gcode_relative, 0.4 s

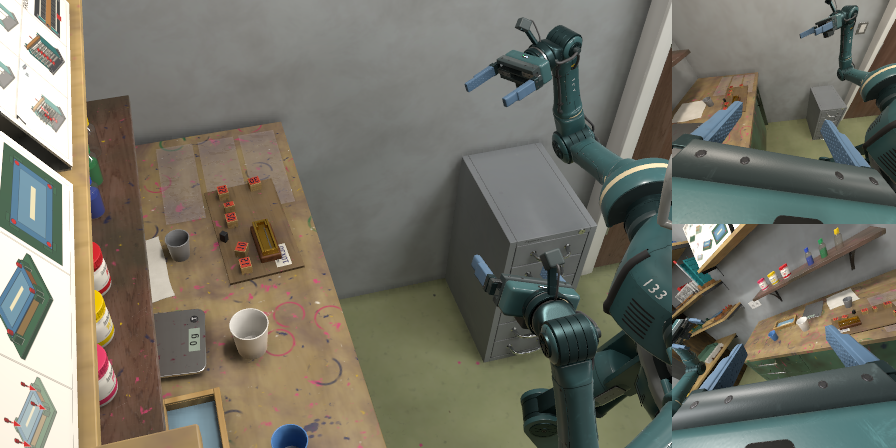R 366 -380 431, 80 57 -19, 50 -81 -29, 110. L 396 116 453, 17 -92 -36, -96 -7 -27, 110. Base. Camera 659 921 1387, 1 -70 -72, -100 -1 -1

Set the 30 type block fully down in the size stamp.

M100 (base) 11.1 -11.1 0.7
